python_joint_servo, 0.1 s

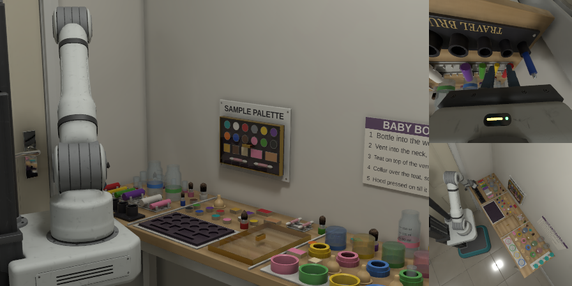R joints -73 35 120 -109 17 -34, 281 519 61, 40 39 -83, -56 82 11, 25. Torso joints 527. Base. Camera -372 -1378 613, 48 85 -21, 87 -50 0
arm.servo_j([-1.274, 0.606, 2.095, -1.902, 0.289, -0.595])
arm.gripper.move(0.025)
torso.move(0.527)
base.move(0.000, 0.000, 0.000)

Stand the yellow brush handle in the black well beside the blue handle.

arm.servo_j([-1.241, 0.609, 2.041, -1.447, 0.221, -1.055])
